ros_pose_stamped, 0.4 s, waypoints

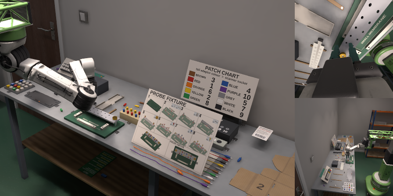R 725 -67 96, 0 0 -100, -78 -62 0, 32. Base. Camera -480 -1333 1079, 71 50 -49, 59 -81 3
pose: {position: {x: 0.7251, y: -0.0675, z: 0.0957}, orientation: {x: -0.901, y: 0.433, z: -0.001, w: 0.002}}
gripper: {position: 0.0316}
base: {forward: 0.0000, left: 0.0000, turn_left: 0.000}

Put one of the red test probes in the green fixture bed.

pose: {position: {x: 0.7737, y: -0.1895, z: 0.0956}, orientation: {x: -0.981, y: 0.194, z: -0.004, w: 0.002}}
gripper: {position: 0.0210}
